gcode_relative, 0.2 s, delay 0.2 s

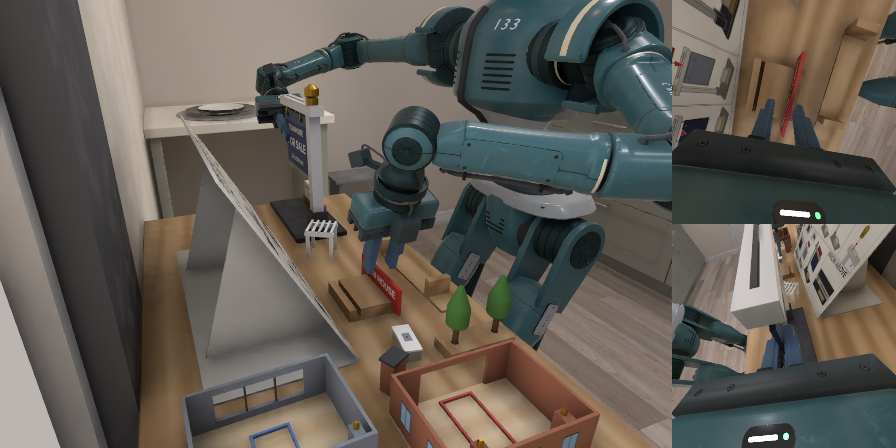R 457 -212 177, 0 88 -48, 100 0 -1, 5. L 452 242 78, 1 -32 -95, -100 -3 0, 26. Base. Camera 722 765 394, -33 -86 -40, -93 36 -1

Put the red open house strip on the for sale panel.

T1 G91 G1 X0.0 Y0.0 Z0.0 A0.0 B0.0 C0.0 S0.2
T2 G91 G1 X-3.8 Y-2.6 Z-3.3 A0.0 B0.5 C-0.5 S26.4
